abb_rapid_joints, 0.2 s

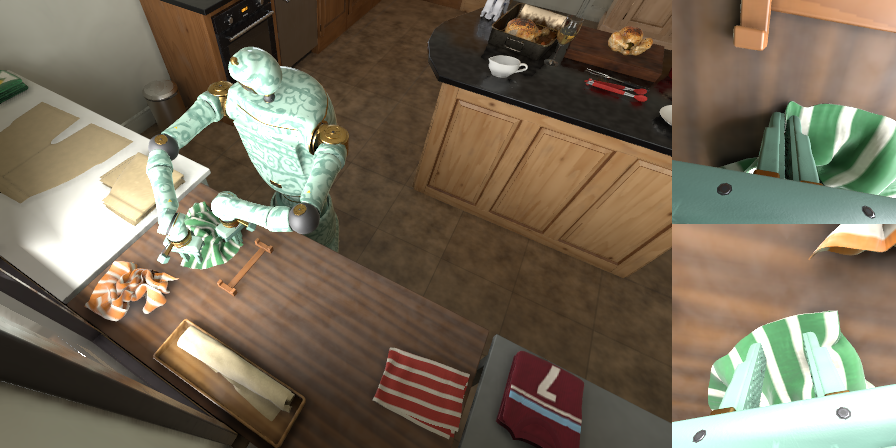R joints 104 3 -103 57 -111 95 3, 609 -19 849, 1 0 -100, 37 -93 0, 36. L joints 100 20 -102 105 -125 93 142, 454 44 814, 1 0 -100, 100 -10 1, 3. Torso joints 229. Base. Camera 893 701 1920, -51 -28 -81, -51 86 2
T_ROB_R: MoveAbsJ [103.7,3.1,-102.7,57.0,-111.3,95.1,3.0], vmax, fine, tool0;
T_ROB_R: g_MoveTo 35.8;
T_ROB_L: MoveAbsJ [100.0,19.9,-102.3,104.8,-124.7,93.3,142.4], vmax, fine, tool0;
T_ROB_L: g_MoveTo 2.5;
Set_torso [229.2];
Set_base [0.0,0.0,0.0];

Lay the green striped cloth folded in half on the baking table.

T_ROB_R: MoveAbsJ [101.9,2.1,-103.3,55.7,-111.3,93.4,-0.3], vmax, fine, tool0;
T_ROB_L: g_MoveTo 0.5;
Set_base [0.0,-0.2,0.0];
